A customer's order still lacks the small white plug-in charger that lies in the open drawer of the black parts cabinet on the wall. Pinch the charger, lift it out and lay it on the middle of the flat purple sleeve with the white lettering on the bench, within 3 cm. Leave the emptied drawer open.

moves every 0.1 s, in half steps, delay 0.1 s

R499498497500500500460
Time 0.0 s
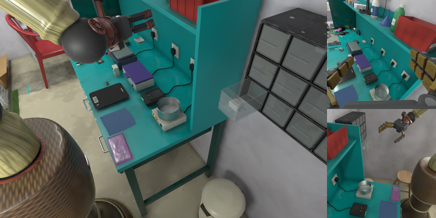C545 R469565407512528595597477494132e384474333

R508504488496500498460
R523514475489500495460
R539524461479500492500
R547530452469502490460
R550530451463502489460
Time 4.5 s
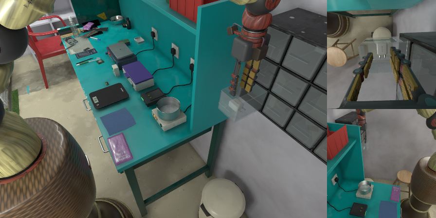C545 R557615385502600501587498549044e460508355

R497548501
R496524498
hold
hold
hold
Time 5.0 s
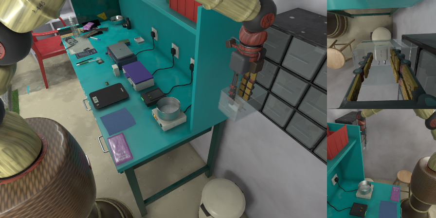C545 R558623385502600501587497549044e462512356

R497498501
hold
hold
R494496499
hold
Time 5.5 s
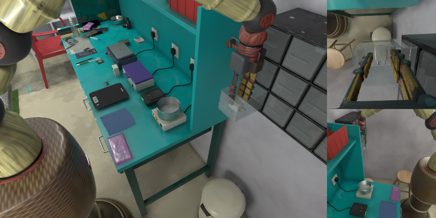C545 R558624385502600501587497549044e462512356

hold
hold
hold
R501510498
R503524495
R500534496
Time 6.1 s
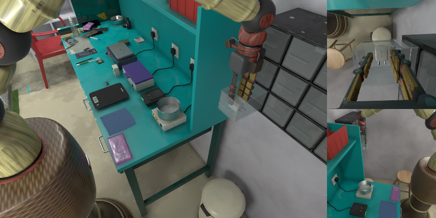C545 R558624385503600501587497549044e462512356

R501530498
R498516499
hold
R496494500
R496494500500500500482
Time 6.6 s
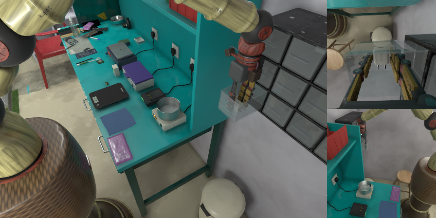C545 R558631384502600501587497549044e465515356

R497496501
hold
hold
hold
hold
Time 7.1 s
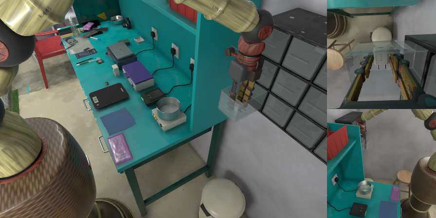C545 R558631385502600501587497549037e465515356

hold
hold
hold
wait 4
R496494498
hold
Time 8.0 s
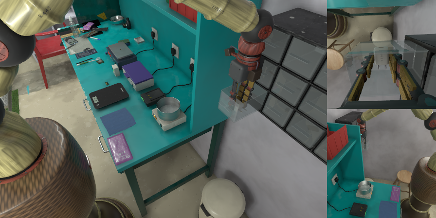C545 R558630385502600501587497549035e465515356

hold
hold
R496478500
R496456500
R496428500
